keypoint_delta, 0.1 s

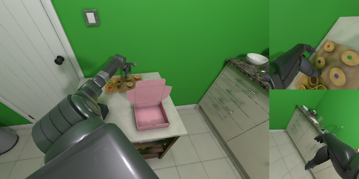R 518 449 -71, 26 94 22, 71 -34 61, 96, tips 15 -12 123, 21 106 124, 4 106 125, -13 107 122, -28 104 102. L -61 578 730, 0 100 -1, -26 -1 -97, 73, tips 15 -3 125, 24 -91 125, 6 -91 125, -10 -40 66, -21 -39 60. Base. Head 49 46. Camera 651, 0 72 69, 100 0 0

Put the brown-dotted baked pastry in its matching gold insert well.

R500500499499500501499499501 L501511500502501507499499498t500500500m500500500r500500500l500500500 B500500500
